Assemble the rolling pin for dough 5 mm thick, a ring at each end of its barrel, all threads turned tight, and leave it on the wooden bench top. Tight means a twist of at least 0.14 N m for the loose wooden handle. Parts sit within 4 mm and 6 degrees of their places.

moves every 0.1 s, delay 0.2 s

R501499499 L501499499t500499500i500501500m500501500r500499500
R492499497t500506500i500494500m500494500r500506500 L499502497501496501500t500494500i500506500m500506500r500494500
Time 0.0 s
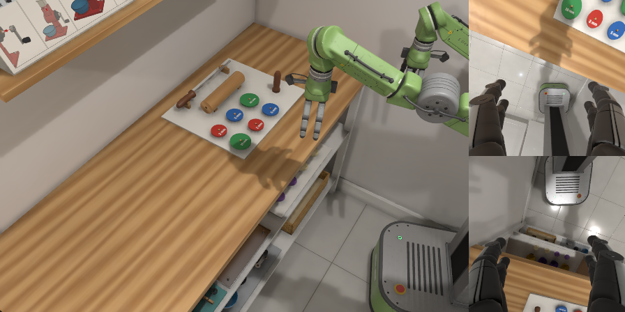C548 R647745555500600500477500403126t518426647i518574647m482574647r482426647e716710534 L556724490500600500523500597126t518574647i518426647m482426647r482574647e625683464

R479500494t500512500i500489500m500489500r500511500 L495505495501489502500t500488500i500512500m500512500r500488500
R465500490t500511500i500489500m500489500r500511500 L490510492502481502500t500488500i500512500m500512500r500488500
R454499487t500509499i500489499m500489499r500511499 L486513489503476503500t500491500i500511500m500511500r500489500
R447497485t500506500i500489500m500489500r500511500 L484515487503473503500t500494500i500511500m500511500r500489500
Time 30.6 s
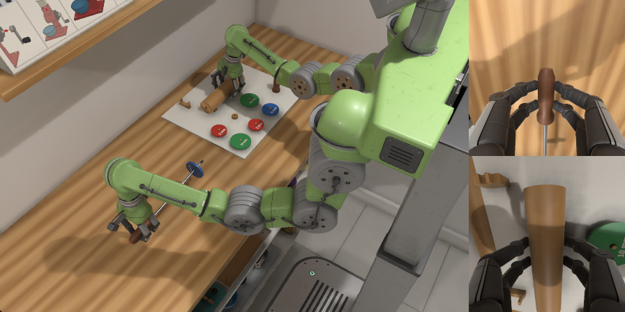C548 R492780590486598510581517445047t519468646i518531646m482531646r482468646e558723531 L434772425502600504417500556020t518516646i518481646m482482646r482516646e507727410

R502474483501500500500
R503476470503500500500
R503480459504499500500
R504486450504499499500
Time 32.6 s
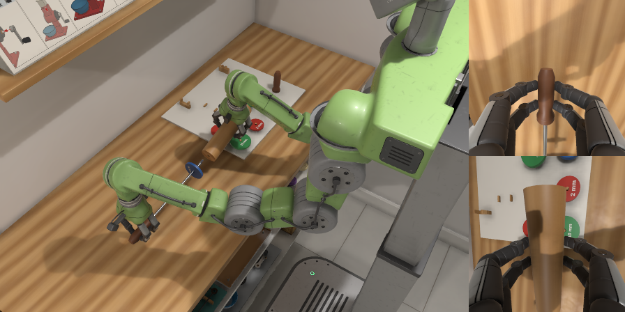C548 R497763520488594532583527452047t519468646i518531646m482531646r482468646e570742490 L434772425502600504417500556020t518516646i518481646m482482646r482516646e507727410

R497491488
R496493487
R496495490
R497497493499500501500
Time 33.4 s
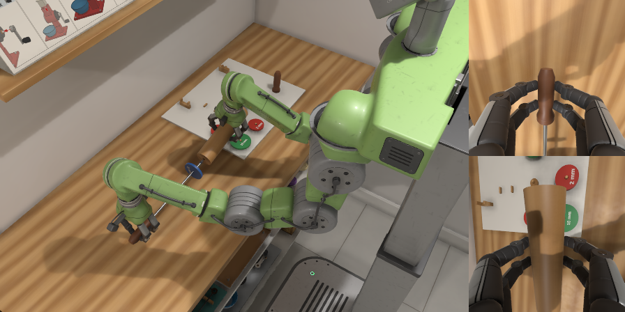C548 R493759513487594531583527452047t519468646i518531646m482531646r482468646e568740488 L434772425502600504417500556020t518516646i518481646m482482646r482516646e507727410

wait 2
R502499501
Re504488499
R502498500
L502498500
hold
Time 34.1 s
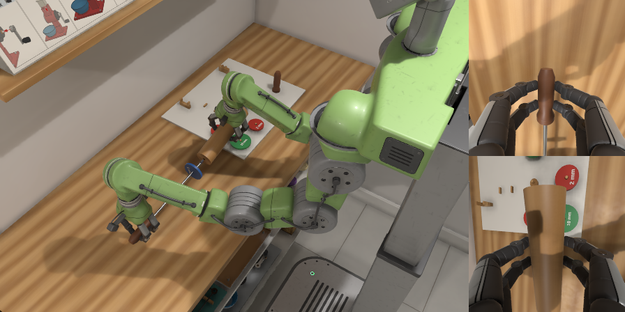C548 R493759513487594531583527452047t519468646i518531646m482531646r482468646e568740488 L434772425502600504417500556020t518516646i518481646m482482646r482516646e507727410

R501498498500500500500
R500498497
R500498497
R500499498
R500501499498500501500e502497501 Le498500500
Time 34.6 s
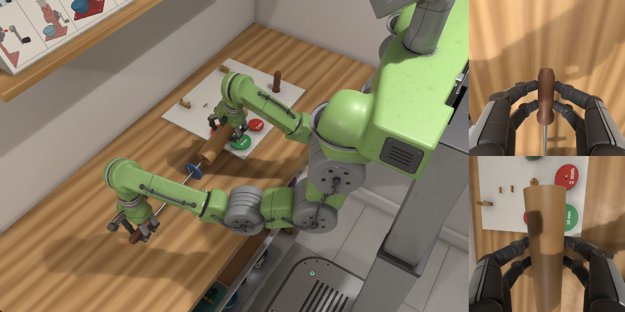C548 R493759512487594531583527452047t519468646i518531646m482531646r482468646e568739488 L434772425502600504417500555020t518516646i518481646m482482646r482516646e507727410

R501502499497500502500e503499502
R501503499496500503500e504502502
R501504499496500503500
R501502499496500503500
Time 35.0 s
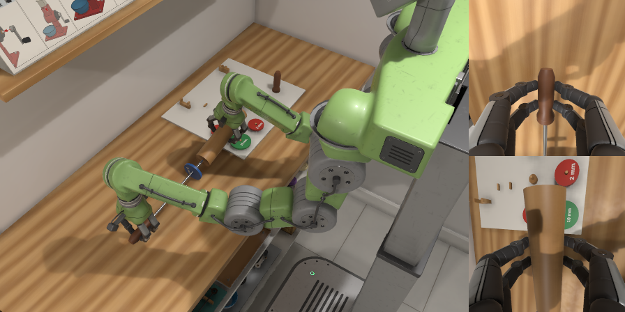C548 R492761512486595528583527451047t519468646i518531646m482531646r482468646e569740488 L434772425502600504417500555020t518516646i518481646m482482646r482516646e507728410

R501501499
hold
hold
R499499496499500501500 Lt501477489i499535480m499532484r499471485
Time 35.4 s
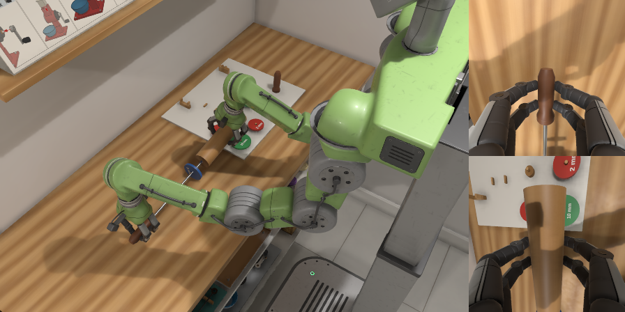C548 R492762511483596524582527450047t519468646i518531646m482531646r482468646e570740489 L434772425502600504417500555020t518516646i518481646m482482646r482516646e507728410

R497501492
R493502487499500501500
R490502482498500502500
R486502477
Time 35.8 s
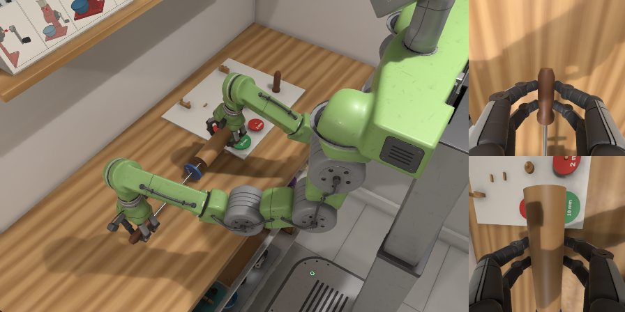C548 R491763509482596523582527449047t519468646i518531646m482531646r482468646e569740488 L434772425502600504417500556020t519516646i518481646m482482646r482516646e507728410

R483502472499500501500
R480502467 L502499500501500499500
R478502463 L502500500
R477503462500500500500 L501502500501500499500
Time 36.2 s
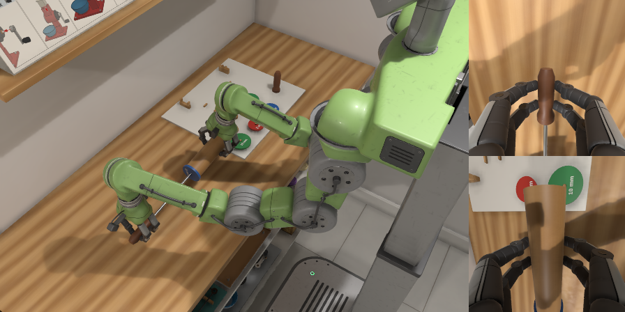C548 R483765498481596522581528449047t519468646i518531646m482531646r482468646e563738484 L434772425502600504417500556020t519516646i518481646m482482646r482516646e507727410

R476503462501500500500 L501504500502500499500
R477504463502500499500 L501506500503500499500
R478505463 L501506500502500499500
R479505466501499500500 L502506500502500498500
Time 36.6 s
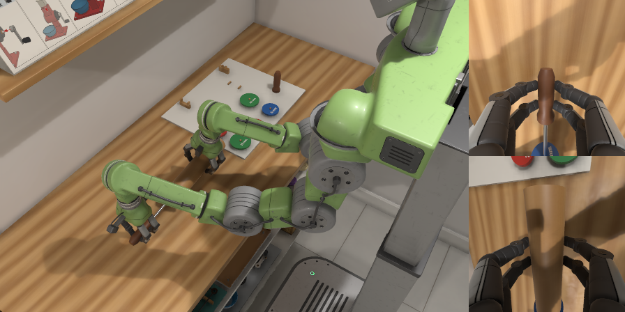C548 R472767481482596523582527449047t519468646i518531646m482531646r482468646e554732476 L434774425504600506417500556020t519516646i518481646m482482646r482516646e507728410

R482505470502499499500 L502507500503500498500
R486505477503500499500 L502508500503500499500
R490506482502500499500 L502508500503500499500
R494505488502500499500 L502508500503500498500
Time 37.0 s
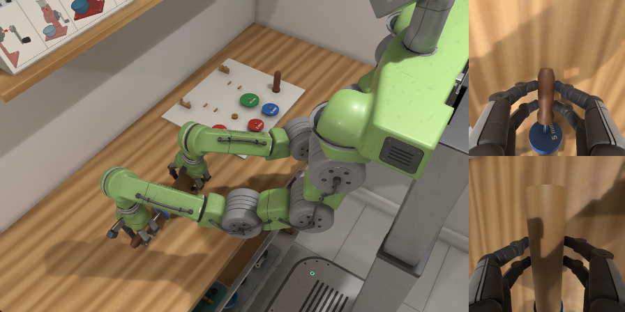C548 R463770467485595527583527450047t519468646i518531646m482531646r482468646e545724469 L434778425507599509417500556020t519516646i518481646m482482646r482516646e506730409

R497504493502500499500 L501508500503500498500
R499503496502500499500 L501507500503500499500
R500503498502500499500t500518495i500474492m500474492r500527491 L502506500502500499500
R501502500t500506499i500491498m500491498r500510498 L502506500502500499500
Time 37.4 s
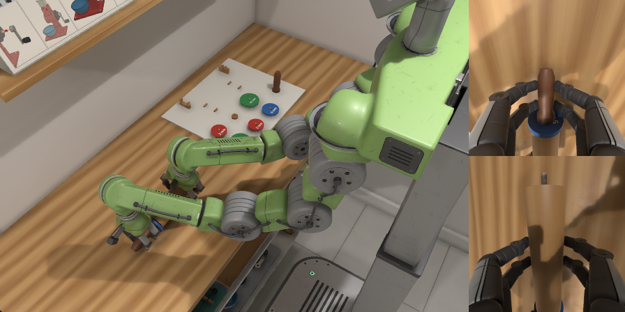C548 R459774462487595530583527451047t519468646i518531646m482531646r482468646e541719465 L434782425509599514417500556020t519516646i518481646m482482646r482516646e505731408

R502500500501500500500t500499500i500501500m500501500r500499500 L502506500
Rt500499500i500501500m500501500r500499500 L502505500
Rt500498500i500501500m500501500r500498500 L502507500
Rt500498500i500501500m500501500r500498500
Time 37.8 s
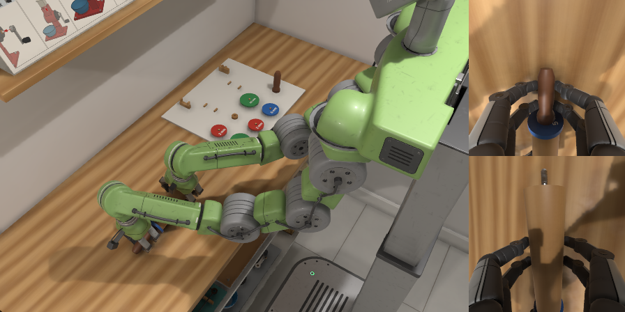C548 R459775461488594532583527452050t519467646i518533646m482533646r482467647e541718464 L434784425510598516417499556020t519516646i518481645m482482646r482516646e505731407

Rt500494500i500505500m500505500r500494500
Rt500492500i500509500m500508500r500492500
Rt500494500i500507500
Rr500496500
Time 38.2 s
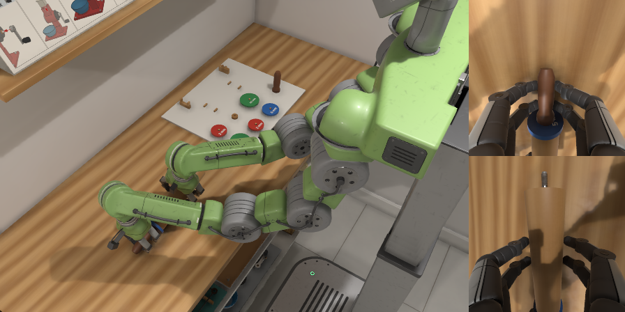C548 R460774462488594532583527452057t519463646i518536646m482536646r482463647e540717464 L434785425509598516417499556020t519516646i518481645m482482646r482515646e504731408

Li500534482
R500500500
hold
hold
R502488498
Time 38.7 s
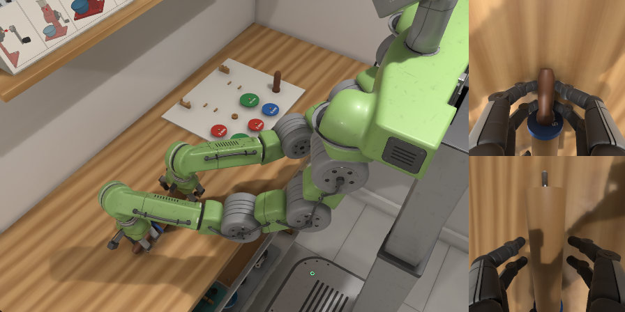C548 R459775462488594532583527452067t519458646i518541646m482542646r482458647e540717464 L434785425509598516417499556020t519516646i518480645m482481646r482515646e504731408

R506476498499501500500
R512471505499505501500
R519472515498508501500
R524477528497512500500
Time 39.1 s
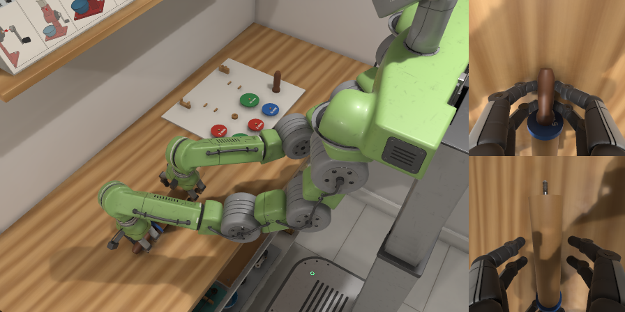C548 R462766462488594532581528449067t519458646i518541646m482542646r482458647e542718465 L434785425509598516417499556020t519516646i518480645m482481646r482515646e504731408

R529482540497515500500
R531487546497517501500
R532489548497518501500
R533493549496519501500
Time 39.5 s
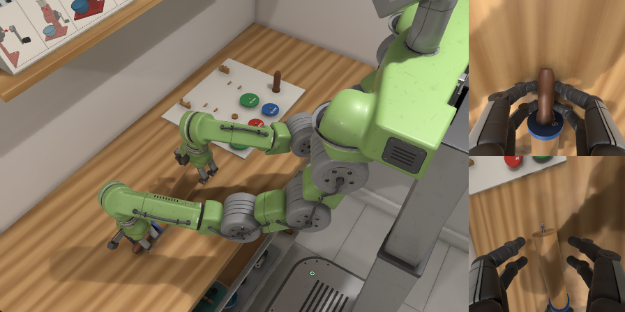C548 R474758477492595529568526432067t519458646i518541646m482542646r482458647e550724474 L434785425509598516417499556020t519516646i518480645m482481646r482515646e504731408

R533497550496520501500
R534502551496521501500
R534505550495522501500
R534507550495523501500
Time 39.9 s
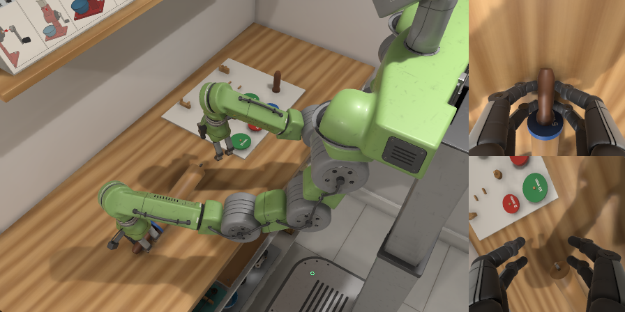C548 R488756498497597524545523414067t519458646i518541646m482542646r482458647e561726484 L434785425509598516417499556020t519516646i518480645m482481646r482515646e504731408

R533508550496523501500
R533509550496523501500
R533509550495523502500
R533508549495523502500
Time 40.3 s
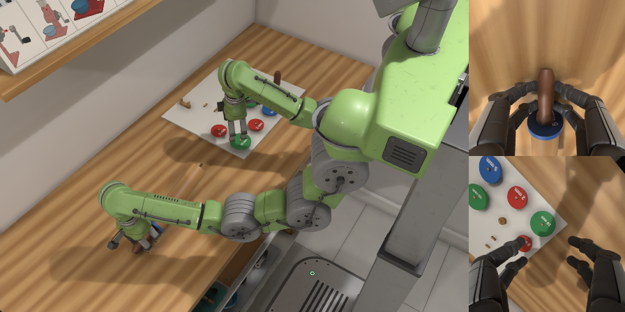C548 R503760520501599517512516402067t519458646i518541646m482542646r482458647e572727493 L434785425509598516417499556020t519516646i518480645m482481646r482515646e504731407

R533508549496523502500
R533508549496522502500
R533508549496522502500
R532508547496521502500
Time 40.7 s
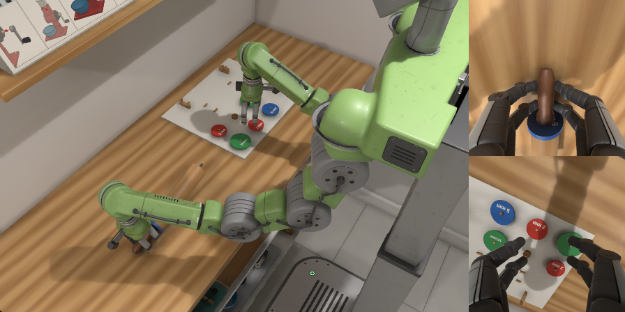C548 R518763542502600508477508403067t519458646i518541646m482542646r482458647e579727501 L434785425509598516417499556020t519516646i518480645m482481646r482515646e504731407

R530507544496520502500
R525506537497517501500
R520505528498513500500
R511502515499507500500
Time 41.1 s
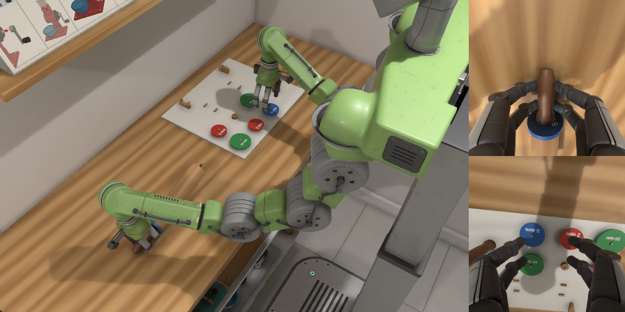C548 R531767561500600501449501414067t519458646i518541646m482542646r482458647e583727509 L434785425509598516417499556020t519516646i518480645m482481646r482515646e504731407

R503500504
R499499499501500500500
hold
R500501499t500502500i500498500m500498500r500502500
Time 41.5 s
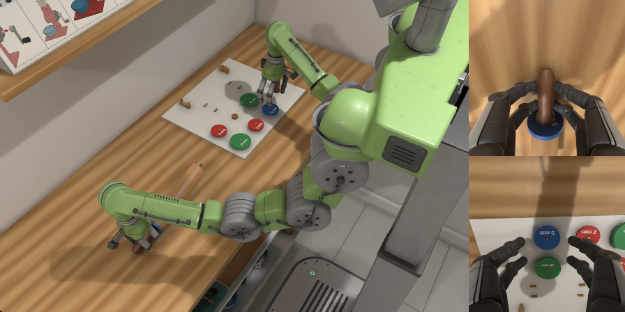C548 R534767565500600500444500417067t519458646i518541646m482542646r482458647e583727511 L434785425509598516417499556020t519516646i518480645m482481646r482515646e504731407

R500508500t500504500i500494500m500494500r500506500
R500517500t500502500i500498500m500498500r500502500
R499522500
R500524500
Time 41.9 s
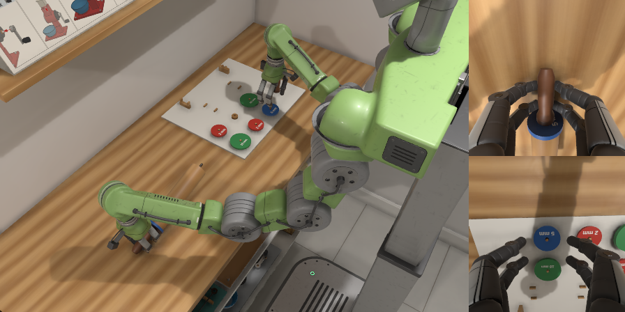C548 R534771565500600500444500417061t519461646i518538646m482538646r482461647e584729510 L434785425509598516417499556020t519516646i518480645m482481646r482515646e504731407

R500522500
R500519500t500503500i500497500m500497500r500503500
R500514499t500505500i500495500m500495500r500505500
R500510499 Lt499477489i501534483m501532484r501471485
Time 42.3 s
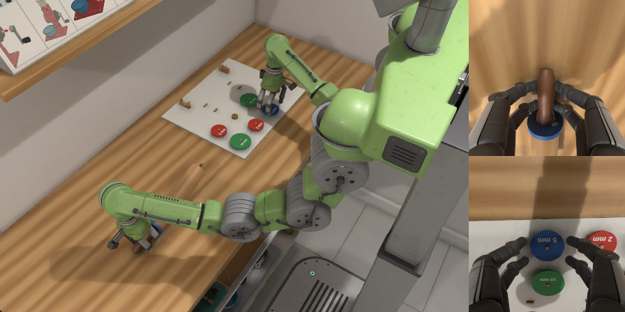C548 R533781565500600500444500417062t519461646i518539646m482539646r482461647e584733510 L434785425509598516417499556020t519516646i518480645m482481646r482515646e504731407

R500505499t500505500i500495500m500495500r500505500
Rt500505500i500495500m500495500r500505500
Rr500505500
Ri500495500m500495500r500506499
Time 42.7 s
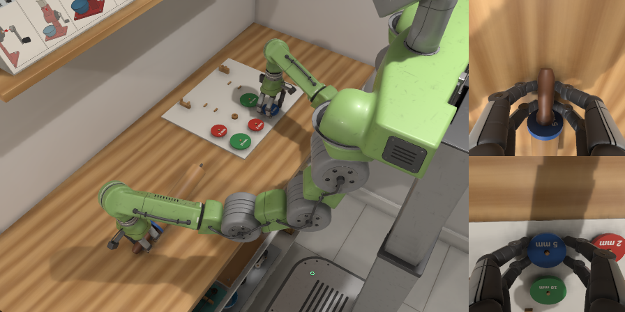C548 R533784565500600500444500417051t519467647i518534646m482534646r482466647e585735509 L434785425509598516417499556020t518516646i518480645m482481646r482515646e504731407

Rt500513497i500481496m500481496r500519495
Rt500522494i500468490m500468490r500531490
Rt500525492i500465487m500465487r500535487
R499501499
Rt499523492
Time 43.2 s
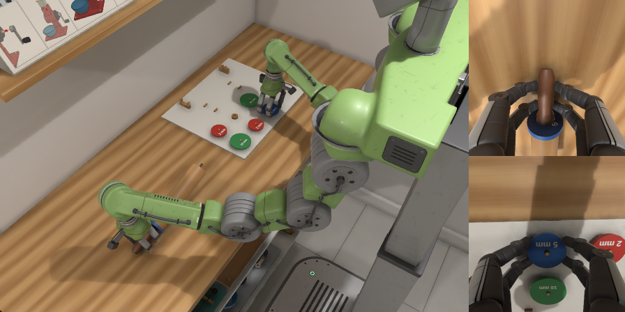C548 R533784565500600500444500417047t519469646i518531646m482531646r482469646e585735509 L434785425509598516417499556020t518516646i518480645m482481646r482515646e504731407

Rm500467488
hold
hold
R499493499
R498485497499500501500
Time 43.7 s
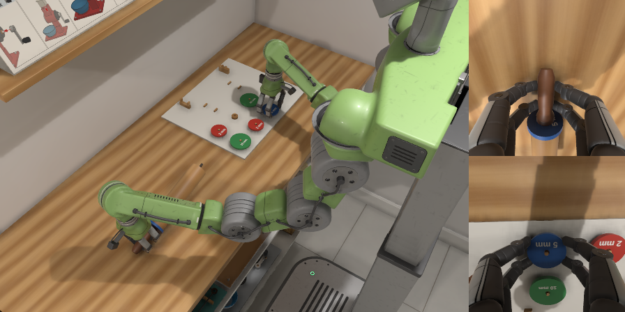C548 R533784565500600500444500417046t520469646i518531646m482531646r482469646e584735509 L434785425509598516417499556020t518516646i518480645m482481646r482515646e504731408

R492480491496501502500
R485478483493501504500
R476478474489502506500
R469480466486502508500
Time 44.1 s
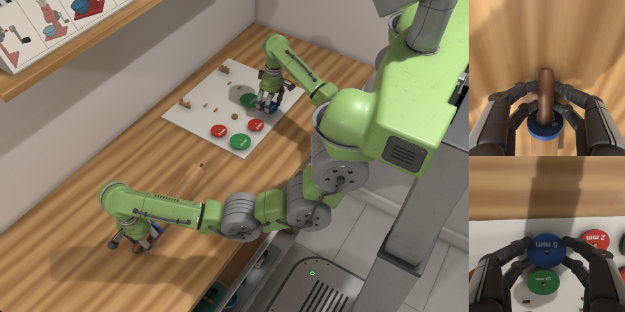C548 R530776561496600495443494418046t520469646i518531646m482531646r482469646e583730510 L434785425509598516417499556020t518516646i518480645m482481646r482515646e504731407

R464484461483502509500
R462487459482503510500
R460490457481503510500
R460493456481503511500e491501500
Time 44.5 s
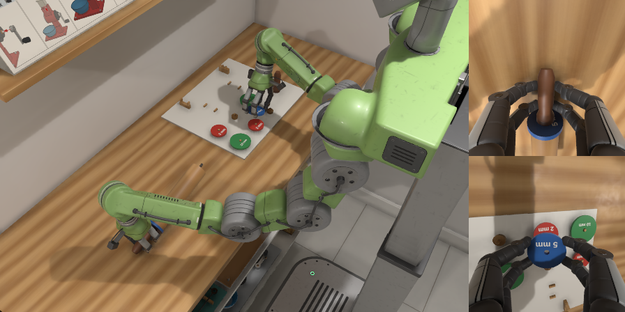C548 R514769544483595472443468425046t520469646i518531646m482531646r482469646e580724510 L434785425509598516417499556020t518516646i518480645m482481646r482515646e504731407

R459496457481503511500e491507499 Le500503500
R459499456480503511500
R459500455480503511500
R460501456481503511500
